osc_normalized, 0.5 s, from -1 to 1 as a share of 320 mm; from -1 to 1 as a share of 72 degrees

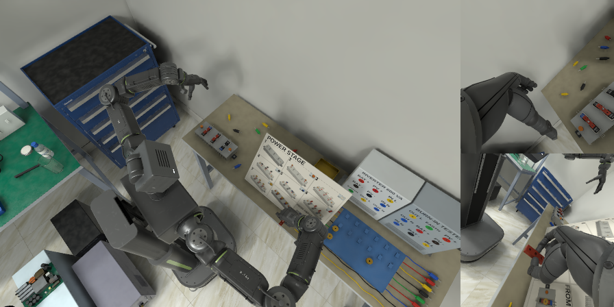R 385 -322 86, -1 11 -99, -11 99 11, 4, tips 15 27 90, 16 49 91, 6 38 53, -8 36 47, -19 35 43. L 448 330 312, 0 0 -100, -100 0 0, 81, tips 13 10 103, 18 -89 104, 3 -90 105, -11 -90 102, -24 -88 86. Base. Camera 97 -424 1211, 25 40 -88, 77 -63 -7

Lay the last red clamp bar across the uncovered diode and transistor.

[0.000, 0.001, 0.001, 0.000, 0.000, 0.000, 1.00, 0.000, 0.000, 0.000, 0.000, 0.000, 0.000, 0.000, 0.000, 0.000, 0.000, 0.000, 0.000, 0.000, 0.000, 0.000, 0.000, 0.001, 0.000, 0.000, 0.000, 0.000, -1.00, 0.000, 0.000, 0.000, 0.000, 0.000, 0.000, 0.000, 0.000, 0.000, 0.000, 0.000, 0.000, 0.000, 0.000, 0.000, -0.019, 0.485, -0.029]
